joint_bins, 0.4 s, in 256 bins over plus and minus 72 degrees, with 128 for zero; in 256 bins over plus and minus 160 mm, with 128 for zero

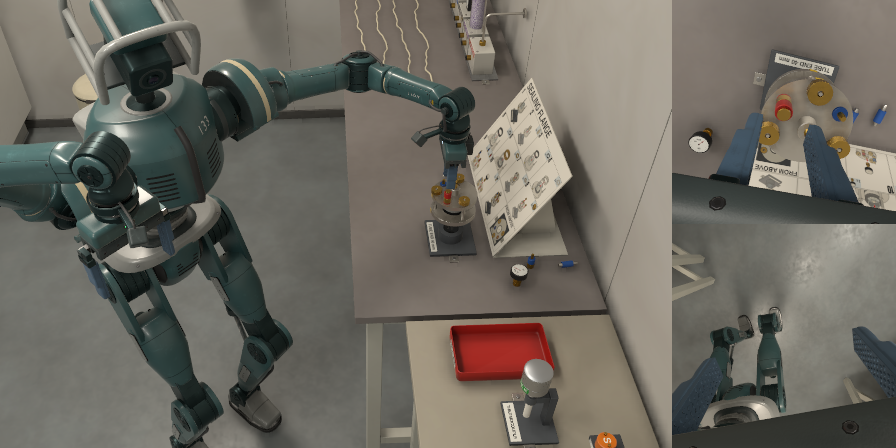R joints -16 139 41 91 -42 101 -148, 388 -278 543, 0 0 -100, 0 -100 0, 110. L joints 43 77 -34 88 -100 99 -129, 416 517 238, 0 0 -100, -70 71 0, 36. Torso joints 436. Base. Camera 1142 -597 1337, -51 51 -69, 73 69 -3

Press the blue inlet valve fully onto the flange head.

127 129 128 127 128 128 128 255 129 127 128 127 127 129 128 83 128 131 130 128
